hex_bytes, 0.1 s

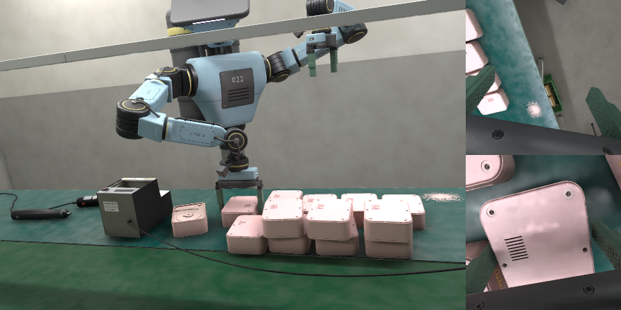R -27 440 1060, -3 99 -11, -96 0 28, 110. L 298 80 1307, 0 100 0, 74 0 67, 110. Camera 475, -3 25 97, 99 11 0

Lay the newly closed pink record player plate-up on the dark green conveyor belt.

800800800800800800000800800800800800800000
